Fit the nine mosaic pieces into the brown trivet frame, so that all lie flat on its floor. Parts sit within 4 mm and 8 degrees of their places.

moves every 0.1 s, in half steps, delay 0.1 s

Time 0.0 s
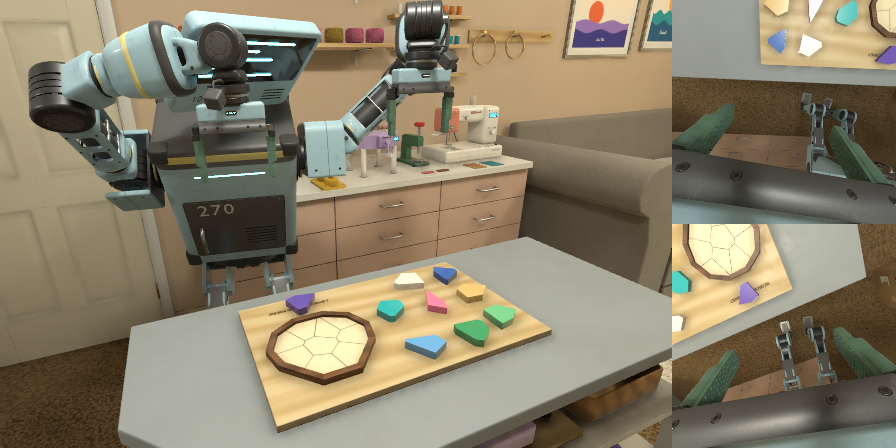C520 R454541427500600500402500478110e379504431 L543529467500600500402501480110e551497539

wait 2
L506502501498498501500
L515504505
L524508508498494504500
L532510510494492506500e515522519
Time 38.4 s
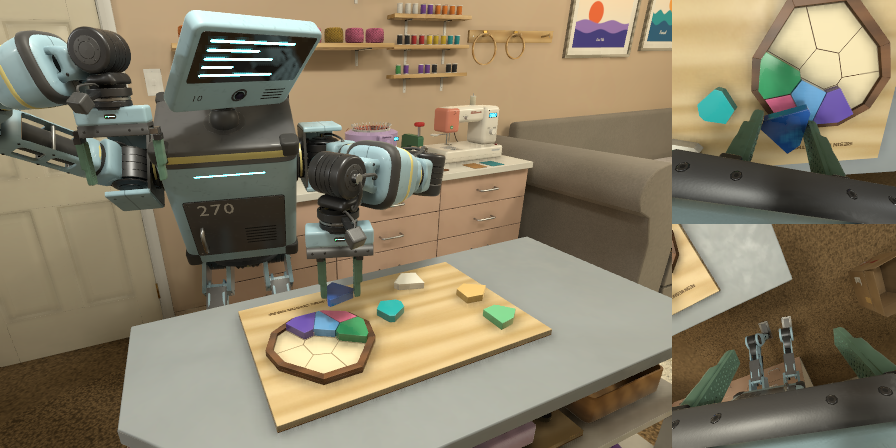C520 R403542426500600500402500478110e331511434 L492591398500600501400500497047e538550458

L417518444499512498500
L436524458497510499500
L462528474498506501500
L486524490
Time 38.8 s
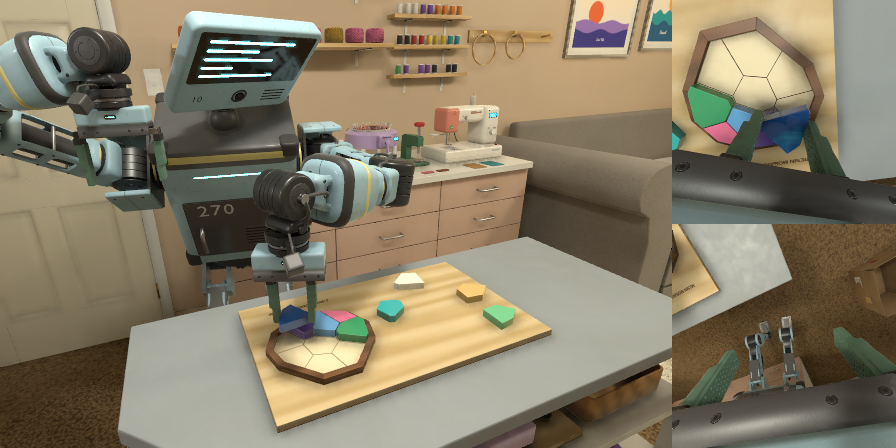C520 R403541426500600500402500478110e331511434 L478595389500600500400500504047e523552449

L498512497
L500502500
hold
hold
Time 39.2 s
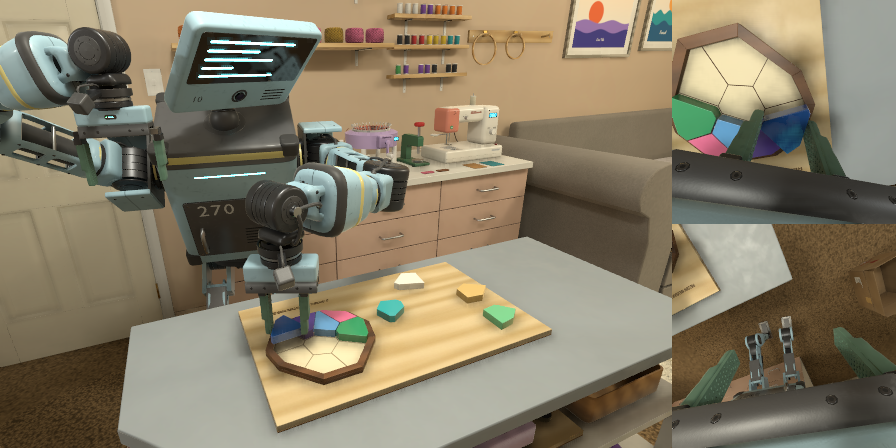C520 R403541426500600500402500478110e331511434 L477597388500600500400500504047e523553449

L502502499500502500500
L502504499
L500508500498502501500
L500510500
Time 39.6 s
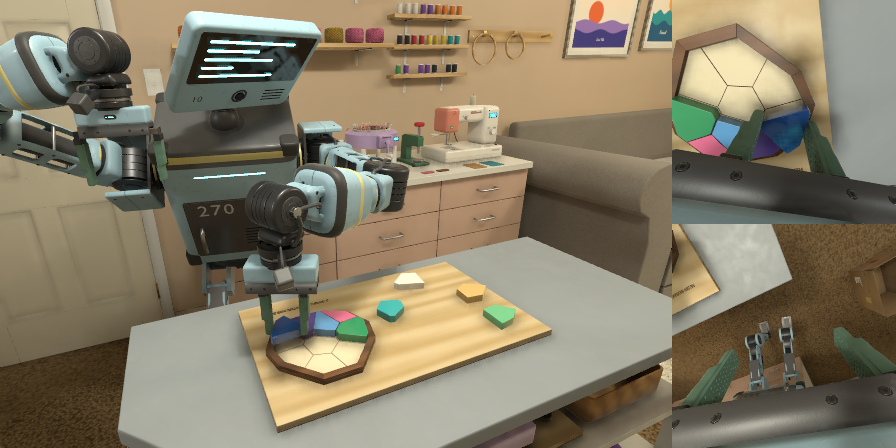C520 R403541426500600500402500478110e331511434 L477598388500600500400500505047e523553449

L503510501
L506510501
L506510501
L503510501
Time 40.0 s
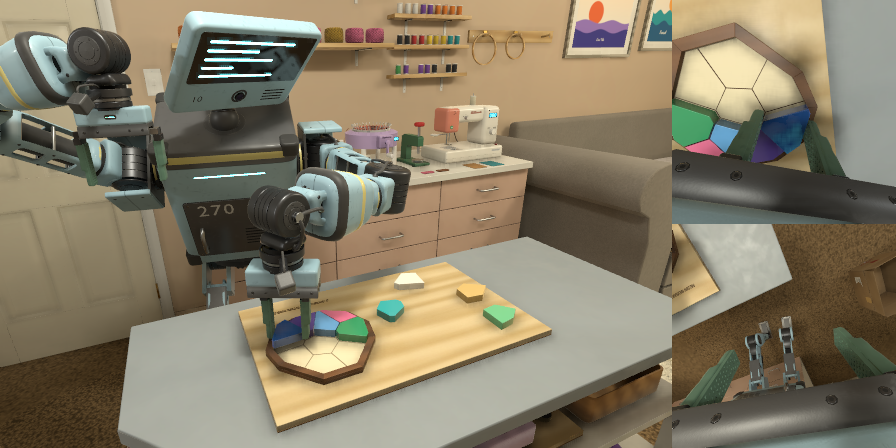C520 R403541426500600500402500478110e331511434 L478600388499600499400499506047e524554450

L500508500
L497508502
L494506502
hold
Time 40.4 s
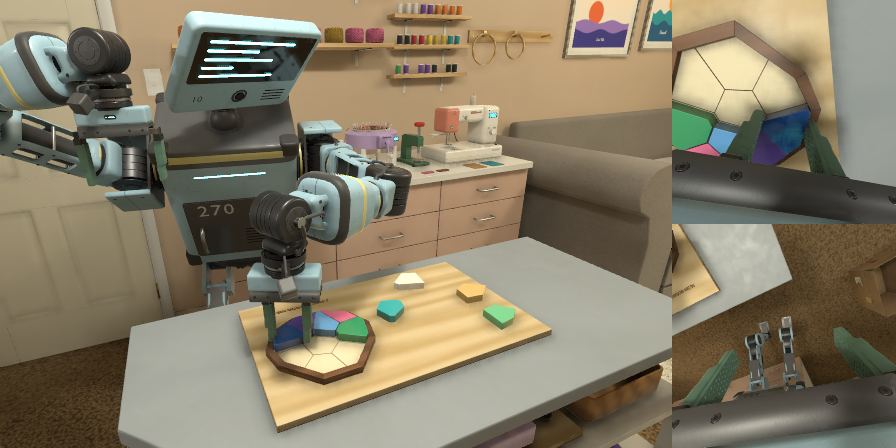C520 R403541426500600500402500478110e331511434 L478602389499600500400499506047e524555450

L498502501
hold
hold
L498502501500500500510
L500502500500500500507
